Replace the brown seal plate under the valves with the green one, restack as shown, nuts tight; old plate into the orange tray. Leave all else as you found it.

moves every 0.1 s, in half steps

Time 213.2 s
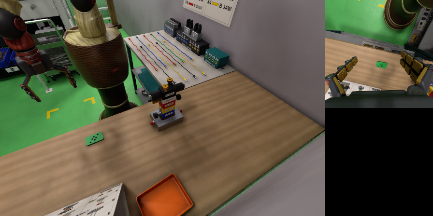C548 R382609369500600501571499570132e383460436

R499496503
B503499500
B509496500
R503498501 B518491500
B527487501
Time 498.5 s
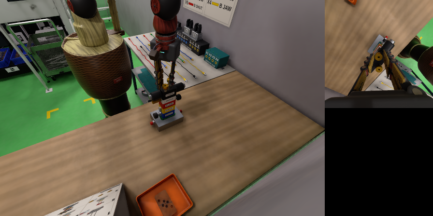C548 R500596369500600500404500529031e439461425

R497496499498388501483
R498496501498388501500
R498498501500394500500
R496498501500430500500
hold
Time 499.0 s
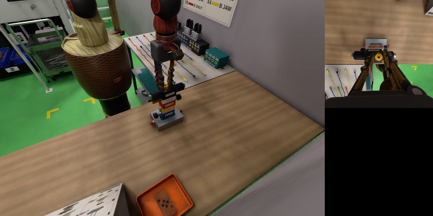C548 R500597369500600500416500445028e439461425

hold
R494496500500500500500
hold
hold
hold
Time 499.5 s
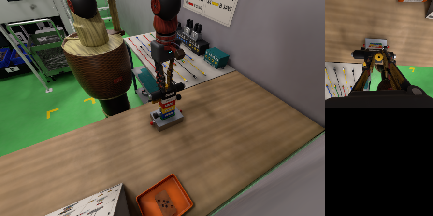C548 R500597369500600500418500443024e439461426

R496496499500546500500
R496496499502590499500
R496496499502616499500
R496496499502618499500
R496496499500618500500
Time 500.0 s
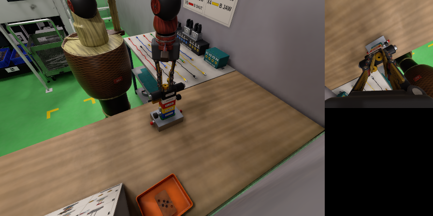C548 R500597369500600500400500508023e439461425

R496496499500618500500
R496496501500618500500
R496496501499618498500
R496496501501618497500
R496496499501616497500
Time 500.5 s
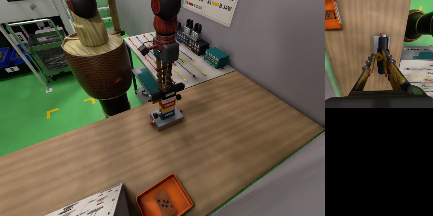C548 R500597369500600500455500589023e439461426

R496494499502616499500
R496494499502616499500
R496494501502618499500
R496494499500618500500
R497494499499616498500
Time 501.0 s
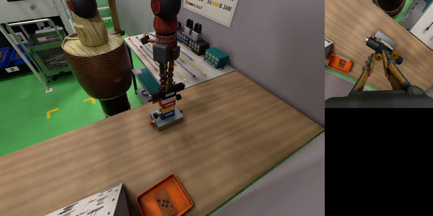C548 R500597369500600500552500585023e439461426

R497494499501616497500
R497494499501616497500
R497494499501616497500
R497494499499616498500
R497494499499618498500
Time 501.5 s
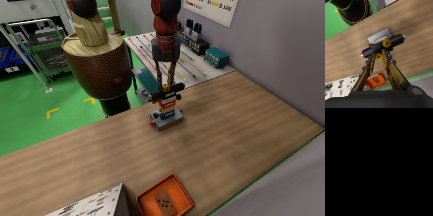C548 R500597370500600500600500502023e439461425

R497494499499618498500
R496494499499616498500
R496494499499616498500
R495494498499616498500
R495494498499616498500
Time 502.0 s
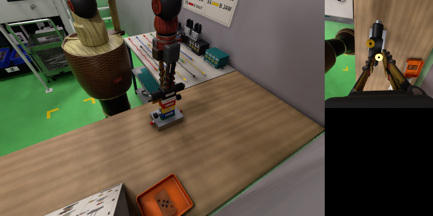C548 R500597370499600500555501416023e439461425

R495494498499616498500
R496494499499618498500
R496494499499614498510
R496494499499592498508
R496494499500564500500
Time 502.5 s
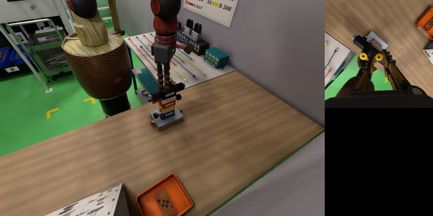C548 R500597369500600500463500407023e439461425

R496494499500534500500
hold
hold
hold
R498498501
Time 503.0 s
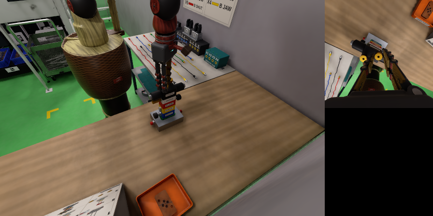C548 R500596369500600500449500414031e439461425

hold
hold
R496496499500454500500
R496496499500408500500
R496496501498382501500
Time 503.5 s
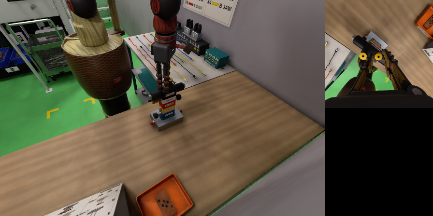C548 R500596369500600500477500403031e439461425

R498498501498380501500
R498496501500380500500
R497496499500380500500
R496496499500380500500
R496498501498380501500
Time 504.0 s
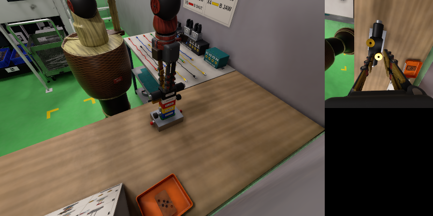C548 R500596369500600500572500431031e439461425

R496496501498380501500
R496496501498380501500
R496496499501380502500
R497498499501380502500
R497498499500380500500
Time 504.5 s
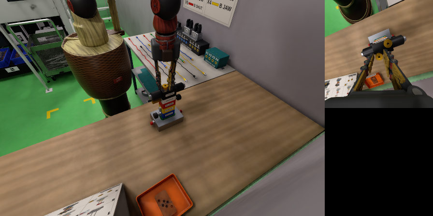C548 R500596369500600500596500528031e439461425

R498498501500380500500
R496496501498380501500
R496496501498380501500
R496496501500380500500
R497496499500380500500
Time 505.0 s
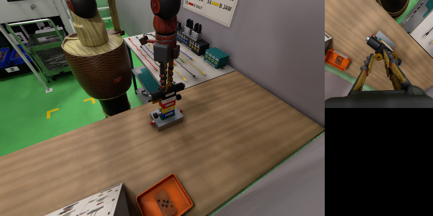C548 R500597370500600500524500597031e439461426

R497496499498380501500
R496498499498380501500
R496498501500380500500
R498496501500380500500
R497496499498380501500
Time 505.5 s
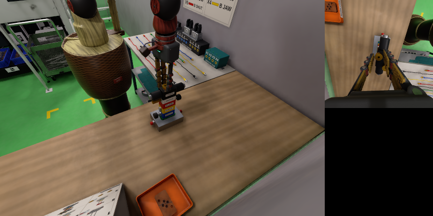C548 R500597369500600500429500570031e439461425

R497496499498380501500
R496498501500380500500
R496496501500380500482
R496498501500380500500
R497496499498388501500
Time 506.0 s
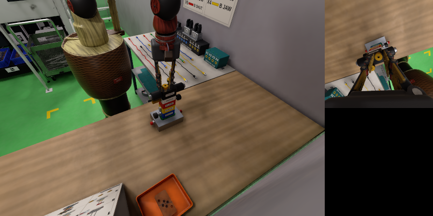C548 R500596369500600500404500473031e439461425

R498496501500426500500
hold
R494498500500496500500
hold
hold
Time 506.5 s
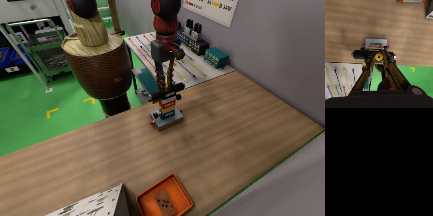C548 R500596369500600500417500444024e439461426

R496496499500500500500
hold
hold
R496496499500546500500
R496496499500590500500
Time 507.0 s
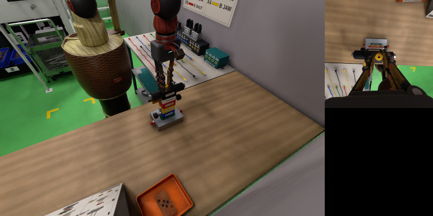C548 R500596369500600500413500451023e439461426

R494496500502616499500
R496496499502616499500
R496496499502616499500
R496496501499618498500
R496496501499618498500
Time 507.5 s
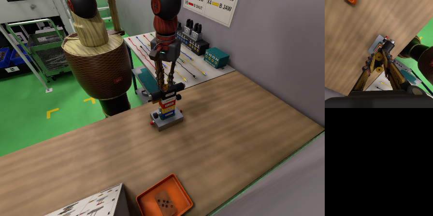C548 R500597369500600500412500548023e439461425

R496496501499616498500
R496496501501616497500
R496496501501616497500
R496496501499616498500
R496496501500616500500
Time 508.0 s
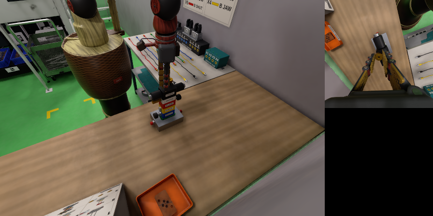C548 R500597369500600500494500600023e439461426

R496496499502618499500
R497496499501616497500
R497496499501616497500
R497496499501616497500
R497496499501618497500
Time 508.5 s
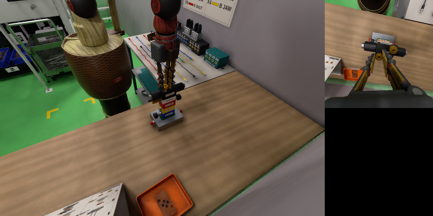C548 R500597370500600500581500558023e439461426

R497496499501616497500
R497496499501616497500
R497496499499616498500
R497496499499618498500
R496496499499618498500
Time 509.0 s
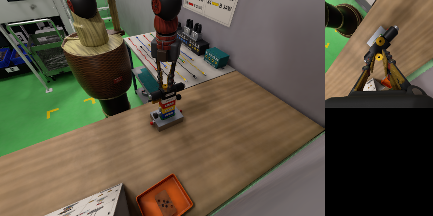C548 R500597370499600500593501462023e439462425

R495496498499616498500
R495496498499616498500
R495496498499616498500
R495496498499616498500
R496496499499616498500
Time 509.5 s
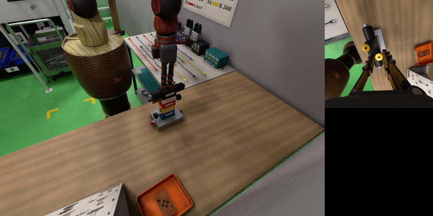C548 R500597370500600501517501401023e439461425

R496496499499612498510
R496496499500592500507
R496496499500564500500
R496496499500534500500
hold
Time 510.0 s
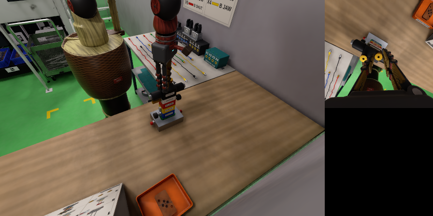C548 R500597369500600500450500413031e439461425

R496496501
hold
hold
hold
hold
R496498501500454500500
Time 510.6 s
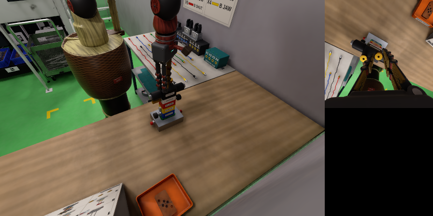C548 R500596369500600500451500413031e439461425

R498498501498408501500
R498498501498382501500
R497496499500382500500
R496496499500380500500
R496496499500380500500
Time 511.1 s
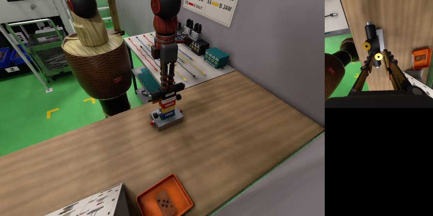C548 R500597369500600500548500412031e439461425

R496496501500380500500
R496496501500382500500
R497496499498382501500
R496498499498380501500
R498496501500380500500
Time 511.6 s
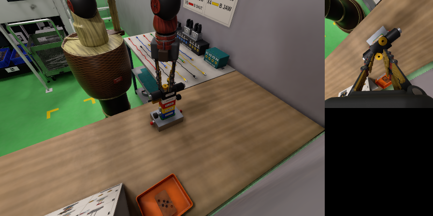C548 R500597369500600500600500496031e439461426

R496496501500380500500
R497496499500382500500
R496498499498380501500
R497498499498380501500
R496496501498380501500
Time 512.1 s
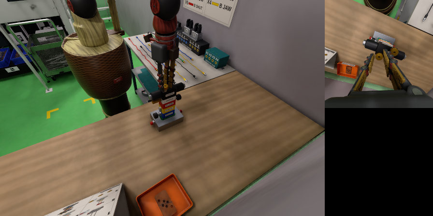C548 R500597369500600500554500584031e439461426

R496496501501382502500
R496496501500382500500
R497498499498380501500
R497498499498380501500
R498496501498380501500
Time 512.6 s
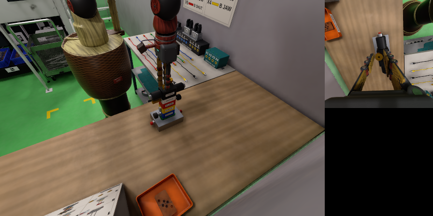C548 R500597369500600500455500589031e439461425

R498496501500382500500
R496496501500382500500
R496496499500380500500
R496496499498380501500
R498498501498380501483
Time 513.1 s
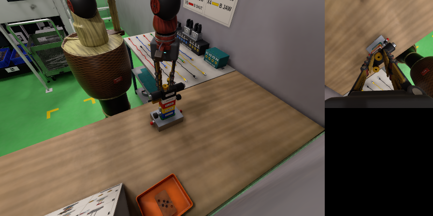C548 R500596369500600500400500507031e439461425

R498498501498380501500
R498496501500388500500
R496496499500428500500
R496496499500470500500
hold
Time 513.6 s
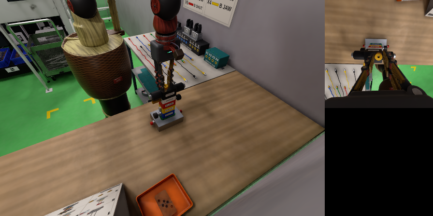C548 R500596369500600500416500446026e439461426

hold
hold
hold
hold
R496496499500546500500
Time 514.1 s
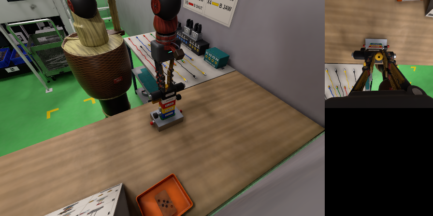C548 R500597369500600500415500447024e439461426

R496496499500590500500
R496496499502616499500
R496496499502618499500
R496496499501620497500
R496496499499620498500
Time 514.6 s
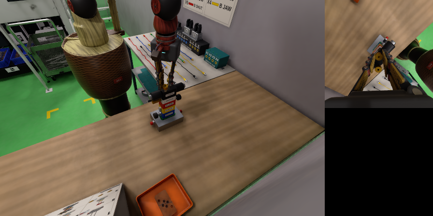C548 R500597369500600500409500541023e439461425

R496496499499618498500
R496496499499618498500
R496496501499618498500
R496496501499618498500
R496496501499618498500
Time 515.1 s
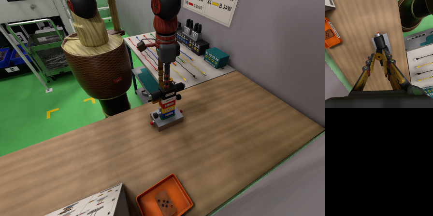C548 R500597369500600500488500599023e439461426

R496496499501618497500
R496496499501616497500
R496496499502616499500
R497496499502618499500
R497496499502618499500
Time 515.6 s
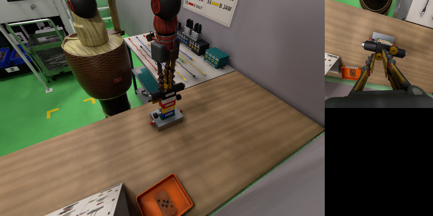C548 R500597369500600500578500563023e439461425

R497496499499618498500
R497496499499618498500
R496496499499618498500
R496496499501618497500
R496496499501618497500
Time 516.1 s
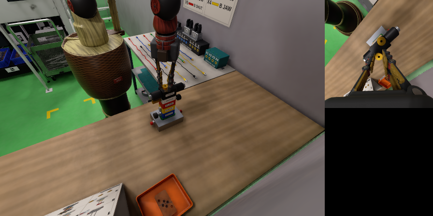C548 R500597369500600500595500468024e439461425

R496496499502620499500
R496496499500620500500
R496496499500620500500
R496496499500620500500
R492496496500614500500
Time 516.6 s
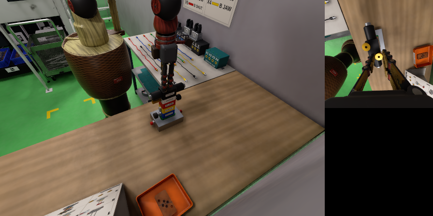C548 R500597369500600500523500403024e439461425

R496496499499574498500
R496496499498534501500
hold
hold
R495496498500500500500
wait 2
R495496498500500500510
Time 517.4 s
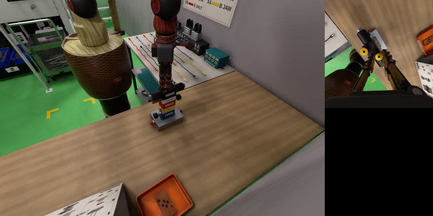C548 R500597370500600500500500400023e439461425

hold
hold
hold
hold
hold
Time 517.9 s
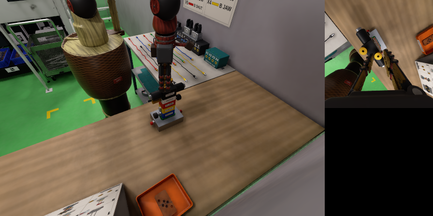C548 R500597369500600500499500400034e439461425

R499488503
R497470503
R491450511500500500526
R482436527
R471434550
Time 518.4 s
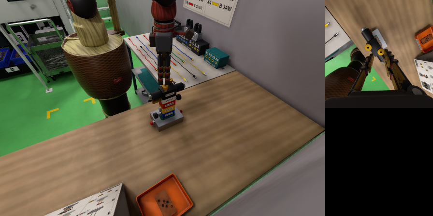C548 R498587373500600500499500400034e435457430

R459442576
R450458594
R446476599
R450488587
R460492567
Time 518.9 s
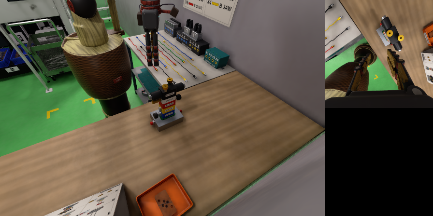C548 R487579395500600499499499400060e421448446

R473492539
R487496517
R495498504
Re500508500
hold
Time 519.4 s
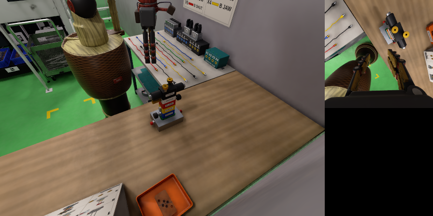C548 R485579398500600500499500400060e418447449

hold
hold
hold
hold
hold
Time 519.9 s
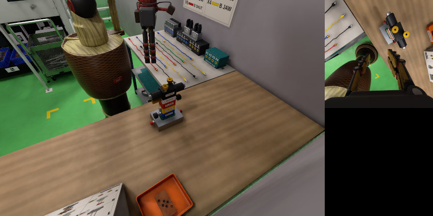C548 R485579398500600500499500400060e417447449

hold
hold
hold
hold
hold
